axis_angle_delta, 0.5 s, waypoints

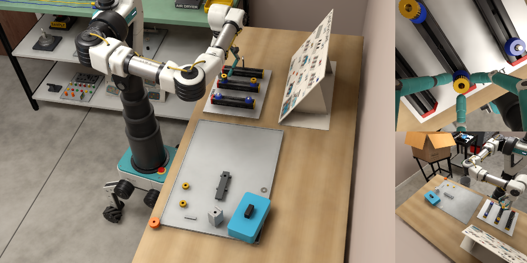R 380 132 76, 0 0 -100, -81 -58 0, 30, tips 0 -21 200, 18 11 199, -19 11 199. Base. Camera 1021 -1274 1375, -34 60 -72, 91 40 -9

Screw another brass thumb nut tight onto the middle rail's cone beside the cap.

position: 0.1 0.0 0.0; rotation: 0.00 0.00 1.00 73.1; thumb: 0.0 0.0 0.0; index: 0.1 0.0 0.0; middle: 0.0 0.0 0.0
base: 0.0 0.0 0.0
